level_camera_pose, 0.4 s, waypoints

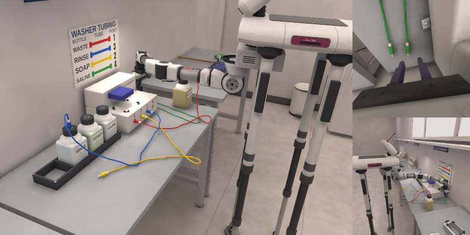R -228 738 1863, -17 98 10, -48 0 -88, 33. Base. Camera 823, 2 45 89, 100 -4 0
R443684716483598510452500412033 B500500500

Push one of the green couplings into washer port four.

R444691716483598510452500412033 B499501500
